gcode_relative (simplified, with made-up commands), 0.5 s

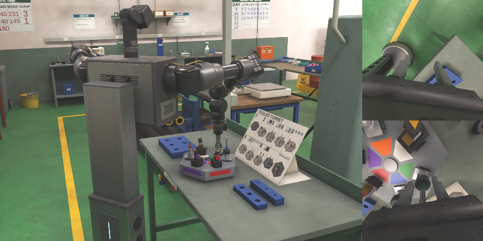R 475 -216 118, 0 -1 -100, 93 36 0, 45. L 470 401 232, 0 0 -100, 96 -27 0, 58. Base. Camera -1162 -922 751, 84 48 -27, 49 -87 -2

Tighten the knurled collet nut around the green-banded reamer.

T1 G91 G1 X-0.1 Y-0.1 Z-0.7 A-0.1 B0.2 C0.0 S5.3
